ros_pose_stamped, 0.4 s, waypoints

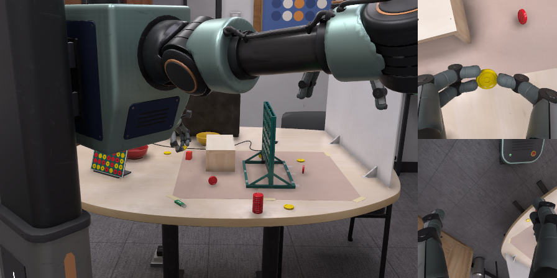R 305 -365 431, 0 0 -100, 0 100 0, 126, tips 0 -75 146, 12 74 147, -12 74 147. L 596 368 102, 27 -28 -92, -87 -48 -11, 23, tips 0 21 130, 12 -17 129, -12 -20 130. Base. Camera -413 -721 570, 69 66 -28, 69 -72 0
right_pose: {position: {x: 0.3046, y: -0.3650, z: 0.4314}, orientation: {x: 0.000, y: -1.000, z: 0.000, w: 0.001}}
right_gripper: {position: 0.1261}
right_thumb: {thumb_x: 0.0000, thumb_y: -0.0749, thumb_z: 0.1456}
right_index: {index_x: 0.0115, index_y: 0.0736, index_z: 0.1467}
right_middle: {middle_x: -0.0115, middle_y: 0.0736, middle_z: 0.1467}
left_pose: {position: {x: 0.5956, y: 0.3680, z: 0.1017}, orientation: {x: 0.838, y: -0.508, z: 0.191, w: 0.052}}
left_gripper: {position: 0.0227}
left_thumb: {thumb_x: 0.0000, thumb_y: 0.0213, thumb_z: 0.1296}
left_index: {index_x: 0.0115, index_y: -0.0166, index_z: 0.1293}
left_middle: {middle_x: -0.0115, middle_y: -0.0203, middle_z: 0.1304}
base: {forward: 0.0000, left: 0.0000, turn_left: 0.000}

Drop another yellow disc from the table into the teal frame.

right_pose: {position: {x: 0.3047, y: -0.3651, z: 0.4314}, orientation: {x: 0.000, y: -1.000, z: 0.000, w: 0.001}}
left_pose: {position: {x: 0.6571, y: 0.2681, z: 0.1787}, orientation: {x: 0.786, y: -0.463, z: 0.391, w: 0.126}}
left_gripper: {position: 0.0079}
left_thumb: {thumb_x: 0.0000, thumb_y: 0.0164, thumb_z: 0.1272}
left_index: {index_x: 0.0115, index_y: -0.0157, index_z: 0.1285}
left_middle: {middle_x: -0.0115, middle_y: -0.0148, middle_z: 0.1284}
base: {forward: 0.0001, left: 0.0001, turn_left: 0.000}
